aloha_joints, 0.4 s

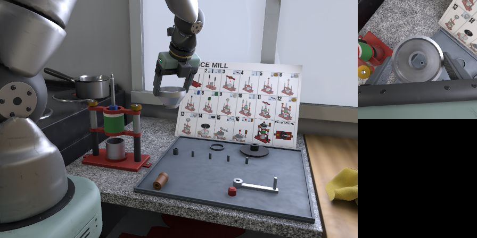R joints 25 27 11 107 33 36 94, 582 -66 214, 33 32 -89, 70 -71 0, 89. Torso joints 564. Camera -289 -352 414, 91 27 -30, 29 -96 1
[0.436, 0.474, 0.187, 1.876, 0.570, 0.633, 1.647, 0.81, 0.564]

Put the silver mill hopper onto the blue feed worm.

[0.337, 0.259, 0.186, 1.997, 0.551, 0.678, 1.800, 0.71, 0.564]
